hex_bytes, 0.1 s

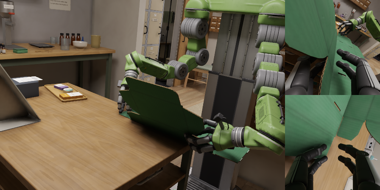R -42 388 1025, -9 74 -67, -9 -68 -73, 28, tips 18 -22 146, 18 23 146, -18 23 146, -18 -22 147. L 203 369 783, -73 33 60, 46 -42 78, 22, tips 18 18 146, 18 -19 146, -18 -18 146, -18 18 146. Base. Camera 1277, 3 30 96, 100 -9 0

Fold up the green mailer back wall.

7FF802805800800800B218008008008008008008008008008008008007CD7E676D86D83C79ECE880080C8058007F480D8007EF807800810807800800800
